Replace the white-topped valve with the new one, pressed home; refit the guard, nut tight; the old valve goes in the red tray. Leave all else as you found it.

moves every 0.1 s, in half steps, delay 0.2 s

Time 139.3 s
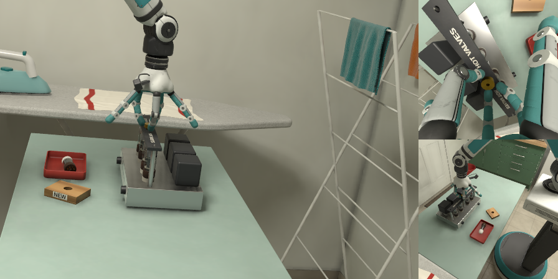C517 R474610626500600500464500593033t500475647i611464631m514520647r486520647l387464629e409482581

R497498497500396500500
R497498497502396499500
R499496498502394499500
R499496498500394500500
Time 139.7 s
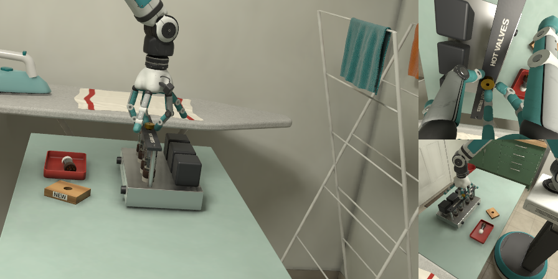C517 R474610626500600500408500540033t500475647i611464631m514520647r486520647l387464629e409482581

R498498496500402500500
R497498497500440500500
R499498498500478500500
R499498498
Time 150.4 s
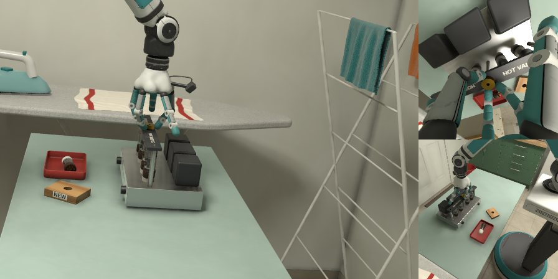C517 R474610626499600500406499465026t500479647i611464631m513518646r487517647l389464631e409482581

Rt500510495i501500499m496495497r504494496l499500499
Rt500523488i499500501m491488491r510486490l502501502
Rt500528482i495501504m488483486r514481486l505502504
R497496499502502499500t500525485i493502506m489484488r512482488l507502506
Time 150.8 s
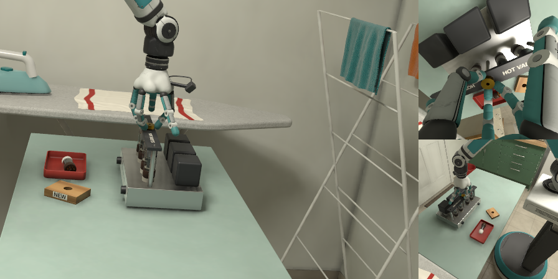C517 R474610626499600500406499465023t500480647i611464631m511514647r488515646l389464631e409482581

R497496499502532499500t500527482i493502505m488482486r513479485l506502505
R497496499500572500500t500529480i494502505m486480484r514477484l506502505
R497496499500596500500t500529479i495502504r513477483
R497496497500604500500i495502504
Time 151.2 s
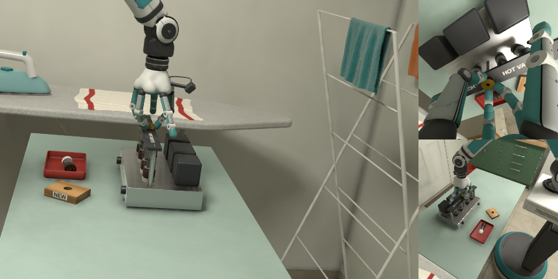C517 R474610626500600500403500474020t500482646i604466637m510514646r491516646l395466636e409482581

R497496497500606500500i498501501r512476483l502500501
R497496499500606500500
R497496499500604500500
R499496498500604500500r512476483l502501501
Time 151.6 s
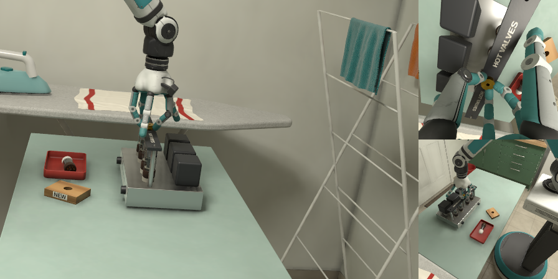C517 R474610626500600500412500547019t500482646i599468641m510513646r491515646l400468640e409482581

R499496498500604500500l504501502
R498496496500604500500
R498496496500606500500r511476483l504502502
R498496496500606500500r511475483l504502502
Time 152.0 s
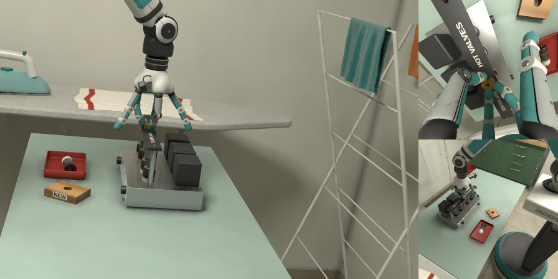C517 R474610626500600500470500596019t500482646i595469643m510514646r491515646l403468641e409482581

R498496496500604500500t500529480l504502502
R498496496500604500500m486480484l504501502
R498496496500604500500
R498496496500606500500
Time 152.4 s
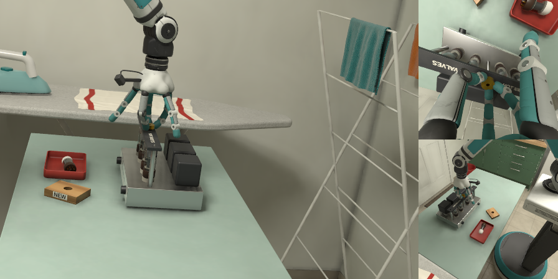C517 R474610626500600500538500593019t500482646i595469643m510514646r490515646l407470643e409482581

R498496496500606500500
R497496497500604500500
R497496497500604500500
R496496495502604499500r510474483l501500500
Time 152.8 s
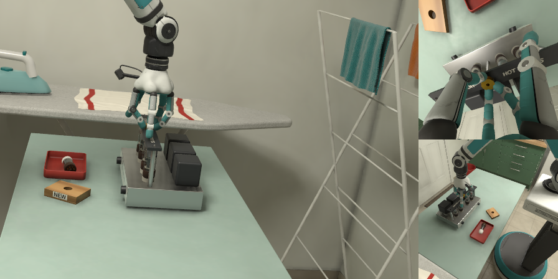C517 R474610626500600499596500529019t500482646i595469643m510514646r490515646l410471645e409482582

R496496495502604499500
R496496495500606500500
R497496497500606500500
R497496497500586500500
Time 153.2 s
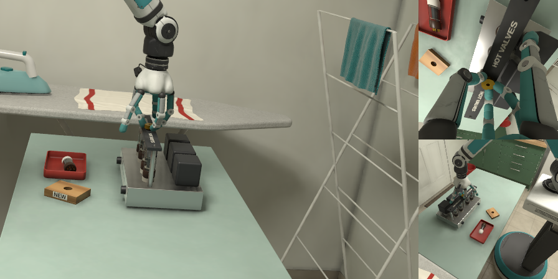C517 R474610626500600500589500454019t500483646i595469643m510514646r490515646l411471645e409482581

R497496497500556500500
R497496497500538500500
R497496497500534500500
R497496497502534499500m485480483r509473482
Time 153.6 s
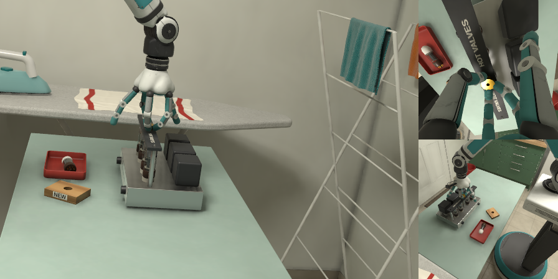C517 R474610626500600499545500411019t500482646i595469643m511513646r490515646l411471645e409482582

R497496497502534499500
R497496499500532500500m483481483
R499496498500532500500m480482482r513480484
R499496498500534500500
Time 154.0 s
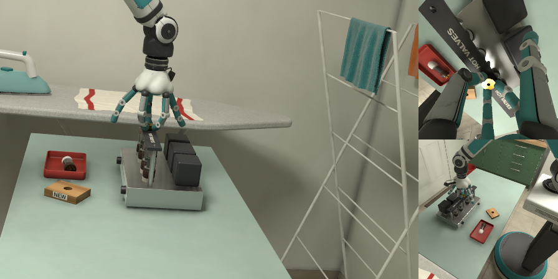C517 R474610626500600500521500402019t500483646i595469643m514512646r487511645l411471645e409482581

R498496496500534500500r514481485
R498496496500524500500
hold
Rm478483482r514481485
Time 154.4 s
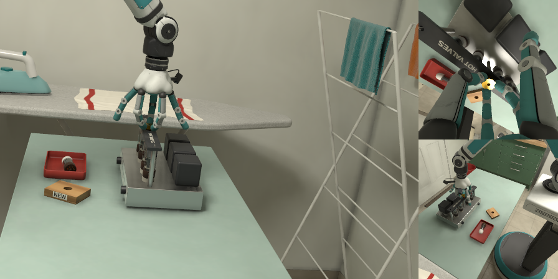C517 R474610626500600500497500400019t500483646i595469643m514512646r488511645l411471645e409482582

hold
R499496498500502500500
R499496498500510500500t501528481m477483482r514481485
R498496496502520499500
R500496496502528499500t501527481m476484481r515481484
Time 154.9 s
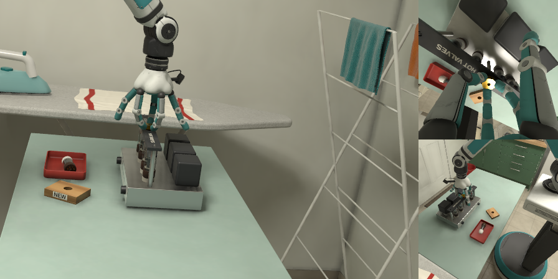C517 R474610626500600500492500400019t500483646i595469643m514512646r489512645l411471645e409483582

R500496496500530500500
R498496496500522500500
R498496496t501527481m475485481
R498496496500504500500
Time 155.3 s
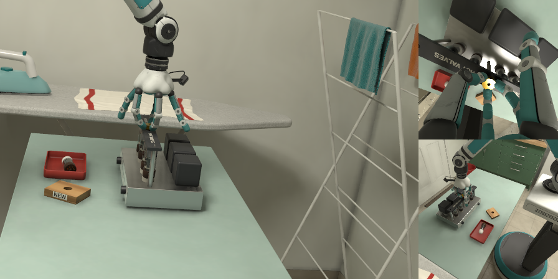C517 R474610626500600500475500403019t500483646i595469643m514512646r489513645l411471645e409482581

Rt501527481m473485481
hold
R498496496499508498500
R498496496499520498500
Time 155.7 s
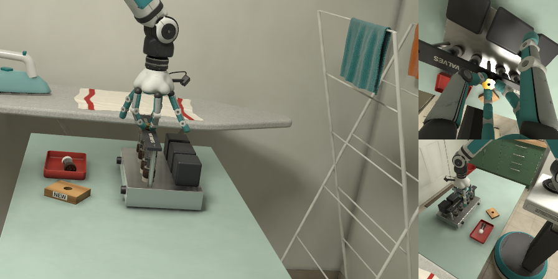C517 R474610626499600500470500404019t500483646i595469643m514512646r490513645l411471645e409482581

R498496496500528500500t501527481m472486480r516480484
R498496496500530500500t501527481
R498496496500524500500t501527481r515480483
Rt502526482m471486480r515479483
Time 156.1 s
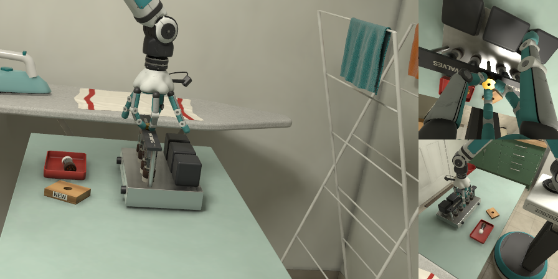C517 R474610626500600500460500409019t500484646i595469643m514512646r490514646l411471645e409482581

Rt502526482
R498496495t502526482m470487479r515478482
Rt502526482
R498496495500510500500t502526482
R498496495500520500500t502526482m469487479
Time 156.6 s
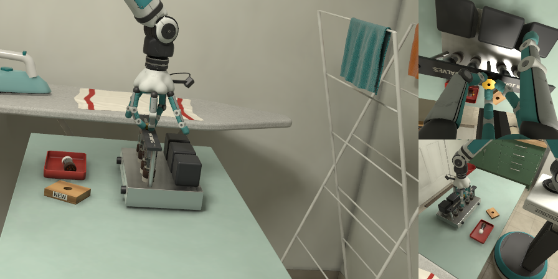C517 R474610626500600500451500413019t500484646i595469643m514512646r490514646l411471645e409482581

R498496495500526500500t502526482
R498496495500530500500t502526482
R498496495500524500500t502526482m468487478
Rt502526482r515477481
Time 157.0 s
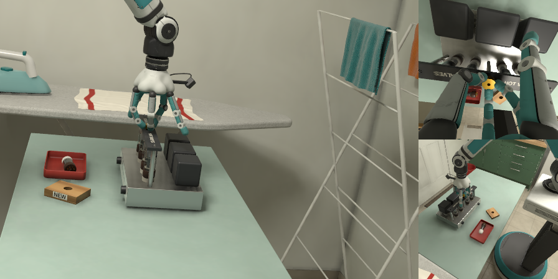C517 R474610626500600500442500419019t500484646i595469643m514512646r491515646l411471645e409482581

Rt503525482m468488478
Rt503525483m467488478
R498498496500500500500t503525483r515476481
Rt503525483
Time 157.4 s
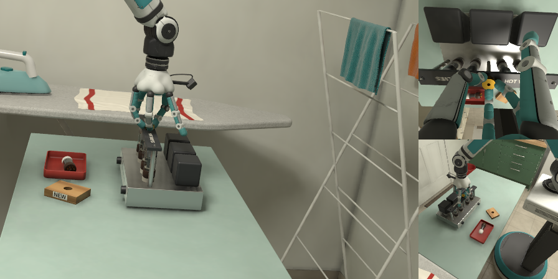C517 R474610626500600501434500425019t500483646i595469643m514512646r491515646l411471645e409482581

Rt503525483
Rt503525483
Rt503525483m466488477
R499498498500500500500t503525483r516476480
Rt503525483
Rt503525483
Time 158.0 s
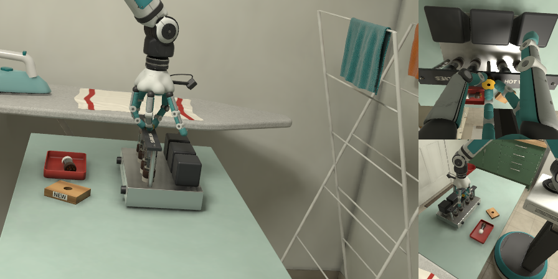C517 R474610626500600501435500424019t500484646i595469643m513513646r490515646l411471645e409482581

Rt503525483
Rt502517490i503499498m478487484r511483488
Rt500504498i501500500m494498498r503496498
Rt500499500m500501500r500501500
hold
Rt500499500m499501500r499500500
Ri499500500m499501499
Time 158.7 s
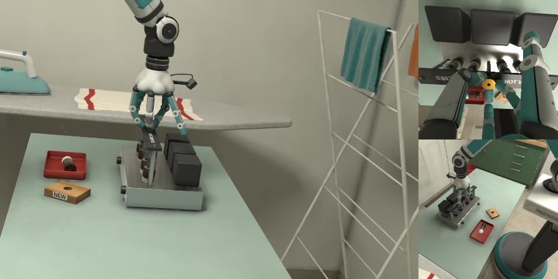C517 R474610626500600500435500424023t500482646i595469643m515513646r490517647l411471645e409483581

Rt500496500i503499498m500504500r498502500l496499498
Rt500491500i509497494m502509500r495506500l489496494
Rt500491500i512496492m502510500r494506499l484495491
Rt500495500m501505500r496504500l485495490
Ri505498496l488496491
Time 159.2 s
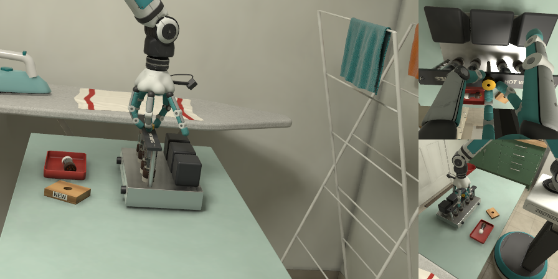C517 R474610626500600500435500424034t500475646i600468640m516519646r486520647l404468641e409483581

Ri504499497l492498493
R497494497500502500500i504499497
R496482495500504500500i504499496l498500498
R496466495i504498496l496499496
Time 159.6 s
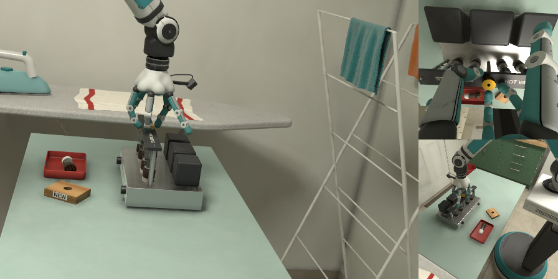C517 R474610626500600500435500424040t500472646i607465635m517523646r483523646l389464631e409483581

R498450496i505498496l496499496
R499438498
R499434498
R499440498
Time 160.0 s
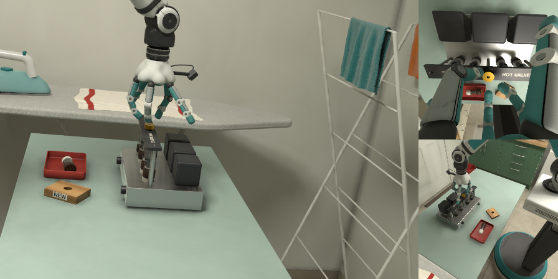C517 R474604626500600500434500425040t500472646i611464630m516523646r483523646l390465632e407480580

R499454498
R499468498
hold
R497494497
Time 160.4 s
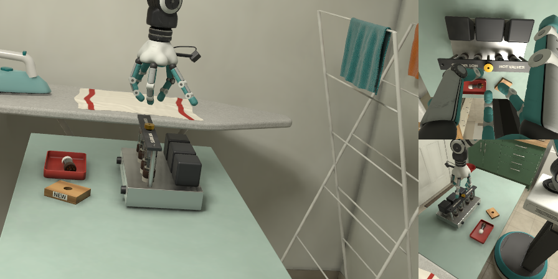C517 R474591626500600500434500425040t500472646i612464630m516523646r483523646l391465632e402475577

R497498497
hold
hold
hold
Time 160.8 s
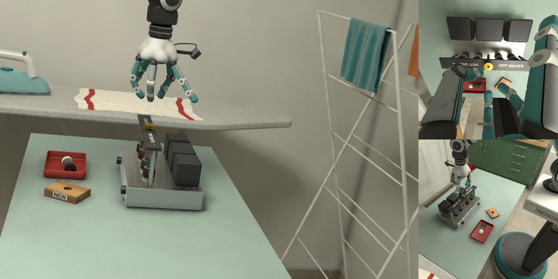C517 R474590626500600500434500425040t500472646i612464630m516523646r483523646l391465632e402475576

hold
hold
hold
hold
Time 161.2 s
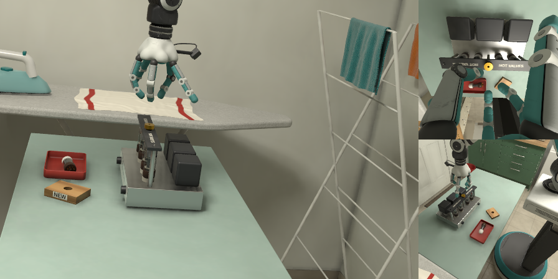C517 R474590626500600500434500425040t500472646i612464630m516523646r483523646l391465632e402475576

done
